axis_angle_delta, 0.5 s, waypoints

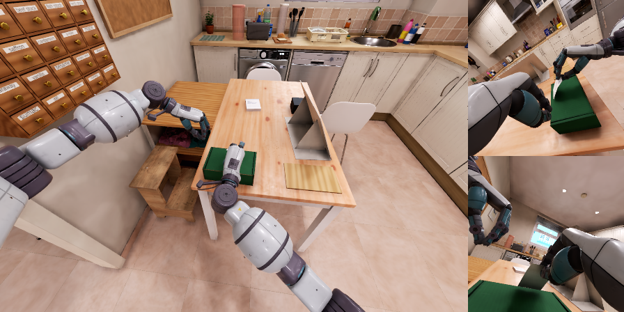R 753 73 902, 86 1 -51, 49 -27 83, 0, tips 22 49 153, 30 64 154, 6 65 153. L 806 239 928, 4 -21 -98, -21 95 -21, 0, tips 21 -52 153, 30 -67 155, 6 -63 154. Base. Head 7 45. Camera 204 10 1428, 70 9 -71, 12 -99 0

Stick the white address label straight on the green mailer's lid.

right position: -0.1 0.0 -0.8; rotation: -0.79 0.61 0.09 0.1; thumb: 0.0 0.8 -0.2; index: -0.1 -0.6 -0.2; middle: 0.1 -0.4 -0.1
left position: 0.2 -0.6 -0.3; rotation: 0.93 0.14 -0.35 1.4; thumb: 0.0 -0.2 0.0; index: -0.1 0.3 -0.1; middle: 0.0 0.1 0.0
base: 0.0 0.0 0.0
